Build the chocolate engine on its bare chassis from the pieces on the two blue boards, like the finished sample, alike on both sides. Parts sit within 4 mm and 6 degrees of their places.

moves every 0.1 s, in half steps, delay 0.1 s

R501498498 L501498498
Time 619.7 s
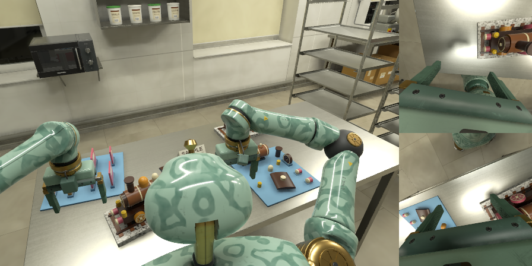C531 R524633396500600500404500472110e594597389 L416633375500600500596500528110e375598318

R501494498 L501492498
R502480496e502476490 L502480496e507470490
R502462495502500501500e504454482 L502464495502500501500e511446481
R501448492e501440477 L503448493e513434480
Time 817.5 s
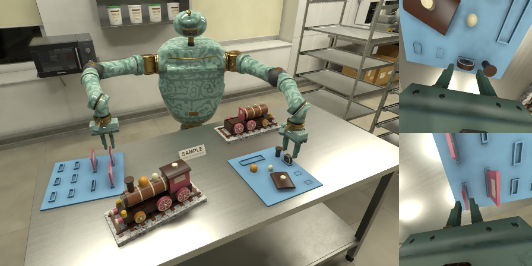C531 R401658481501600499404501473020e373594548 L597666476501600501459500591053e593604548

hold
hold
R501508503 L500512500
R502518501 L500526500
R500528500 L500536500
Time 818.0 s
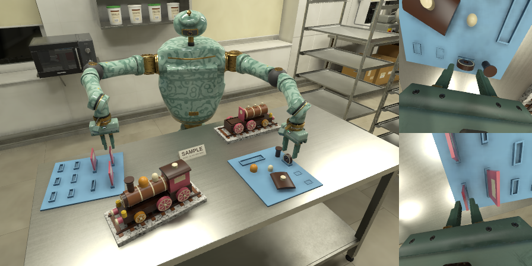C531 R401659481501600499404501473020e373595548 L597668476501600501459500591053e593606547

R500528500 L500538500
R501522503 L501530503
R502512501 L499516502
L499506502
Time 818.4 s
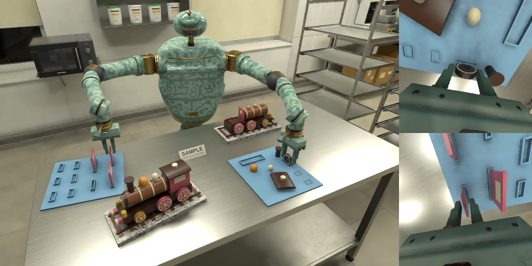C531 R401664481501600499404501473020e373598547 L597675476501600501459500591053e592609547

R499500502
hold
hold
R500498500500500500480 L500498500500500500489
hold
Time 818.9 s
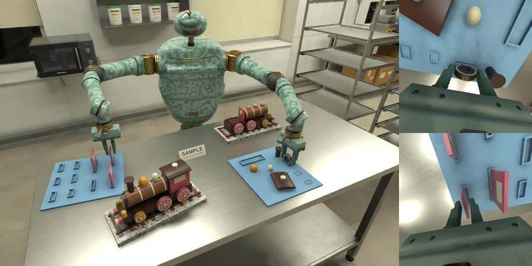C531 R401665481501600499404501473020e373598547 L597676476501600501459500591053e592609547

hold
R499500502
R499498502
R499490502 L501490503
R499476502 L501478503
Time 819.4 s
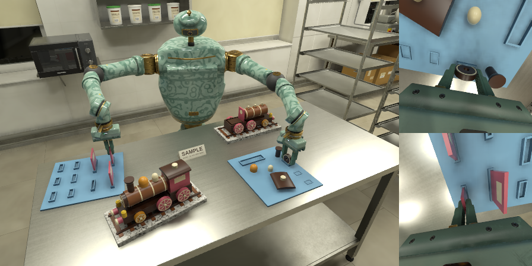C531 R401665481501600499404501473005e373597547 L597676476501600501459500591046e592609547

R501454503 L499458502
R505440502 L498444504
R522448510 L493442516501502498500e524462515
R542462518 L484450532501504498500
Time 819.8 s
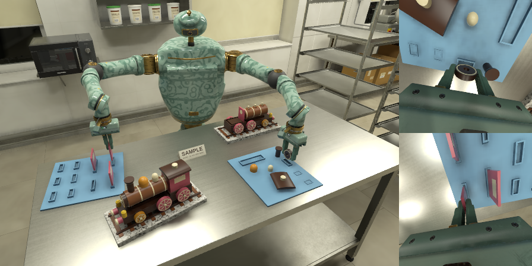C531 R402655481501600499404501473005e373593548 L597667476501600501459500591046e595603549

R566472529 L470460554502506501500
R584478537 L460466572501508503500
R595484542 L454468585502510501500
R599484543 L451468588502512501500
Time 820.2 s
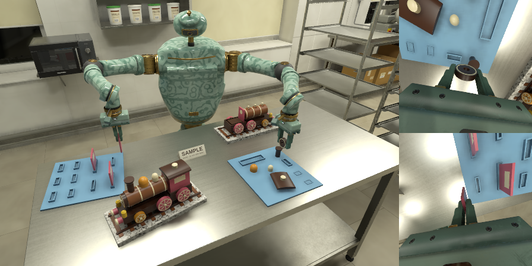C531 R417650487501600499404500473005e375591546 L590658488502600500464501593046e607598560

R600484541500502500500 L450470585502512501500
R600484541 L453472582502510501500
R600484541e541484472 L459474574502508501500
R599482543501500498500 L466478562502508501500
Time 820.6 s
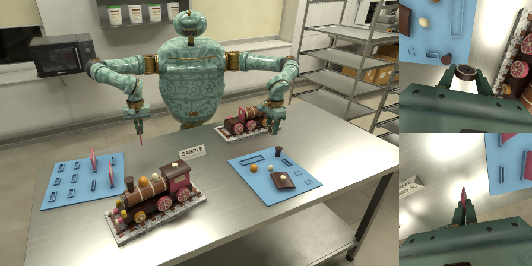C531 R438647496500600499404500474005e382588541 L580652505502600499471501596046e614594569

R597482542 L476486544502506501500
R598484541 L484492526
R599484539 L493496512502502501500
R600482541 L498498504
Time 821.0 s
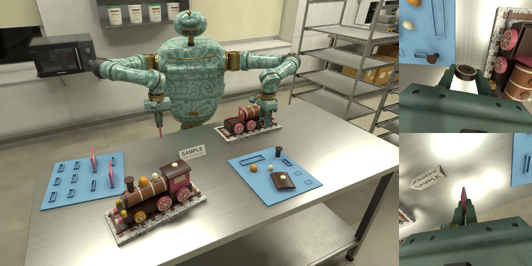C531 R459643505500600499403500474005e394586534 L575649513502600500475500597046e616593572

R597482542501502498500
R595484542
R585486535
R570488529
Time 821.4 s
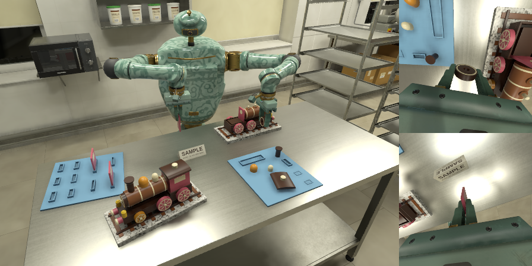C531 R480640514500600500403500475005e410584529 L575649513502600501475500597046e615593572

R551490522
R530494515
R513496506
R504498502
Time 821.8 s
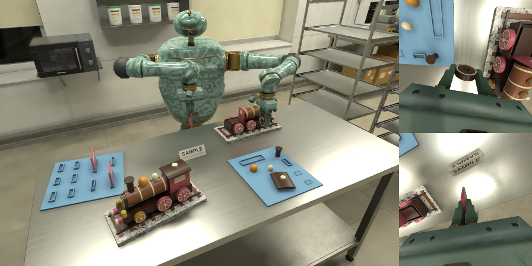C531 R489638518501600500403501475005e417584527 L575649513501600501475500597046e615593572

hold
L499498502
B500501501
B496505508
B488514520
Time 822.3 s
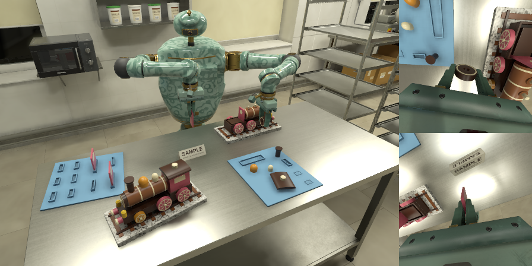C531 R490638518501600500403501474005e418584527 L575649513502600501475500597046e617593574

B481522533
B476528541
B475530544
B478527539
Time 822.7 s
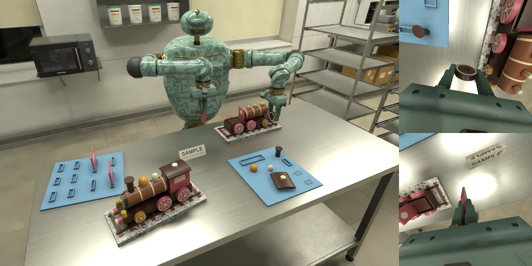C531 R510638528501600500406501465005e440584531 L596649532501600501465500594046e632593599

B483520530
B490511516
hold
hold
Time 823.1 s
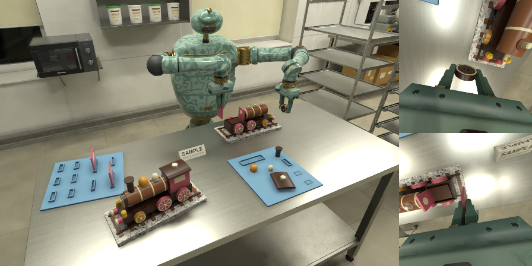C531 R525638537501600500409500458005e451583534 L610649548501600500458500591046e639593613

hold
hold
hold
hold
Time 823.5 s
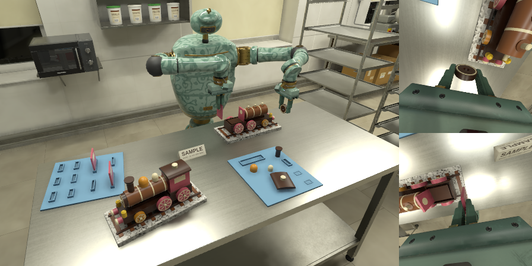C531 R524638537501600500409501458005e451584533 L609649547501600501459500591046e639593612

hold
hold
L499498502
R507500503 L494496508
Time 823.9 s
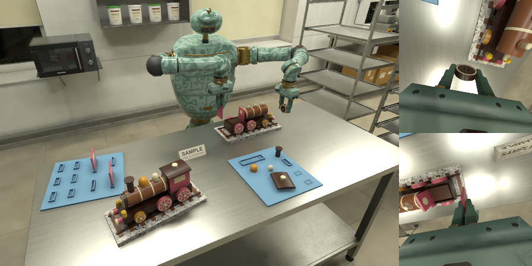C531 R524638537501600500409501458005e451584533 L609649547501600501459500591046e639593612

R515504505 L486494516
R531510509 L476492531
R543514512 L464488543
R546520514 L454486554501500503500
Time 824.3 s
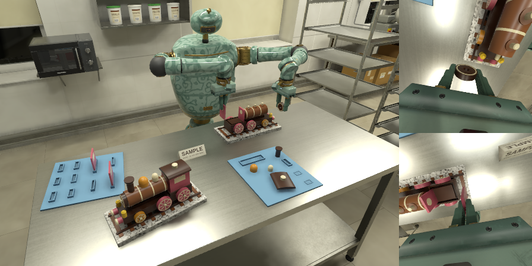C531 R530640538501600500409501458005e457585534 L604648553502600500459500591046e640592615

R541524511 L450486559
R525524507501502498500 L458498551
R509518504 L469514537
R502510501 L482536521
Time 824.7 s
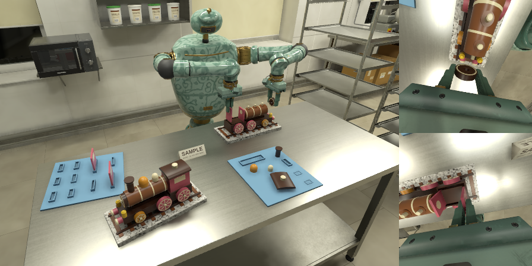C531 R536645540501600501409502459005e463588534 L596648563501600500459500591046e641592619

L492548508
L498542504
R499498502 L499526502
L499510502
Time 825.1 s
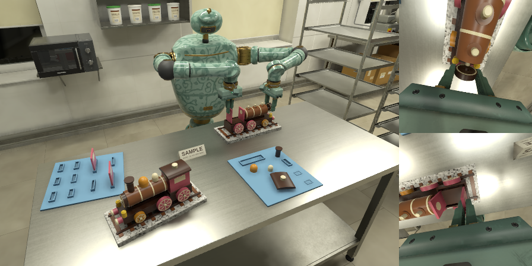C531 R536646540501600501409502459005e463588534 L595656564500600501459499591046e641596618

hold
hold
hold
R500500500498500499500 L496500498
R500502500497500501500 L493500497
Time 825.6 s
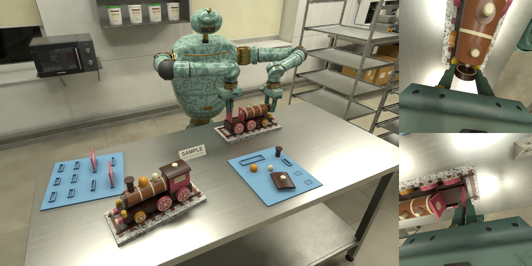C531 R536646540502600500409502459005e463588534 L595657564500600501459499591046e641596618

R500504500 L489500495498500499500
R499506502 L485498494
R499510502 L484498493
R497512501 L484498493
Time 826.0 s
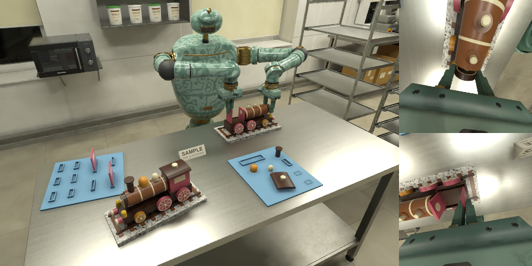C531 R536647540501600500409501459005e464589534 L592657562501600500459500591046e640596615

R500512500 L486498496
R500510500 L490498498
R499508502
R499504502
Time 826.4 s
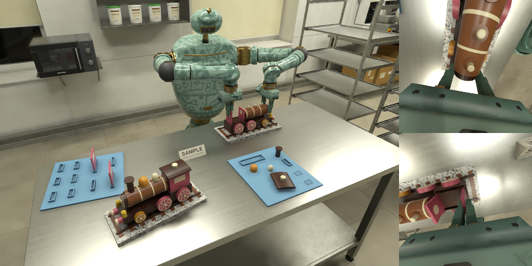C531 R536650540501600500409501459005e464591533 L590656561501600500459500591046e639595613

hold
R500500500
hold
hold
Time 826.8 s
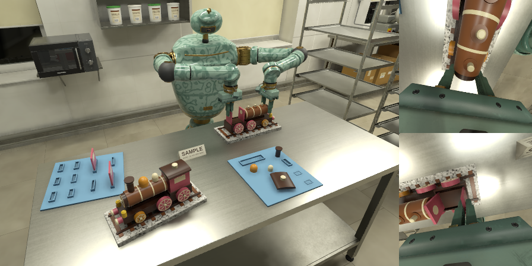C531 R536650540501600500409501459005e464591533 L590656561501600500459500591046e639595613

hold
hold
hold
R499500502500500500511 L500500500500500500510
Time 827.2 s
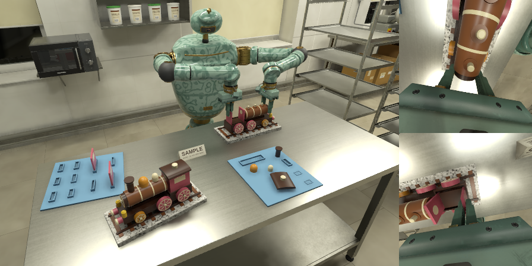C531 R536650540501600500409501459005e464591533 L590656561501600500459500591046e639595613

hold
hold
L499498502
R500496500 L499496502
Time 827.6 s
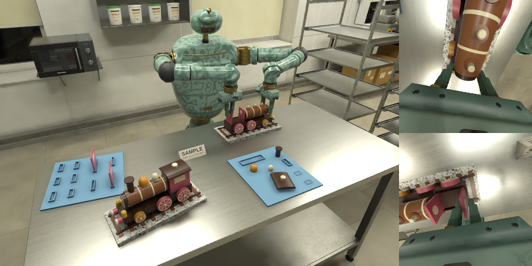C531 R536650540501600500409501459016e464591533 L590657561501600500459500591056e639595613

R500486500 L499486502
R499472502 L500472500
R495456498 L500454500
R485452489500498500500 L503446499
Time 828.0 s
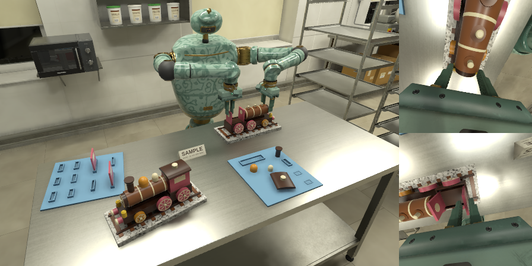C531 R536645539501600500409501459016e463587534 L590651561500600500459500591056e639593614

R467468475500496500500 L515452491500502500500
R450486460500494500504 L530468481500504500480
R433500444500494500500 L551488468500506500500
R421504435500492500500 L569504458500508500500
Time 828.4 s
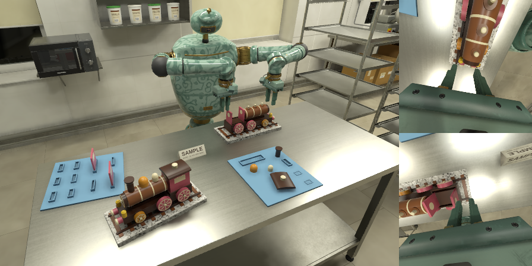C531 R526641531501600500411501455020e453585533 L596644557500600500461500592036e639591615

R416506433500492500500 L580512452500510500500
R418506433500492500500 L583512449498512499500
R418506433499492502500 L586512448498512499500
R417506431499492502500 L584514447499510497500
